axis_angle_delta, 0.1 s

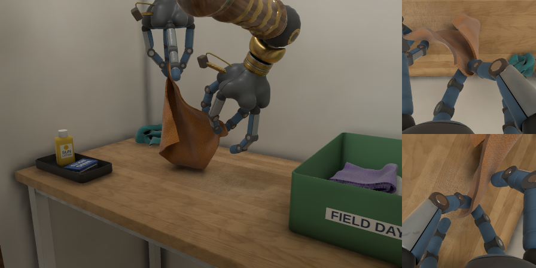R 539 -100 147, 14 53 -83, 95 -31 -5, 0, tips 0 -6 175, 59 0 179, 0 14 180, -65 0 179. L 562 61 284, 9 1 -100, -65 76 -5, 2, tips 0 10 179, 129 0 171, 2 -12 181, -116 0 177. Base. Camera -181 -481 339, 83 50 -25, 52 -86 0

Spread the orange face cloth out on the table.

right position: 0.3 -1.4 1.1; rotation: -0.96 0.06 0.27 3.7; gripper: 0.0; thumb: 0.0 0.5 -0.3; index: -0.1 0.0 0.0; middle: 0.0 -0.7 -0.3; ring: 0.0 0.0 0.0
left position: 0.1 -0.3 -0.4; rotation: -0.10 -0.05 0.99 4.0; gripper: 0.0; thumb: 0.0 -0.8 -0.4; index: 0.0 0.0 -0.1; middle: -0.2 1.4 -0.8; ring: 0.0 0.0 0.0
base: 0.0 0.0 0.0
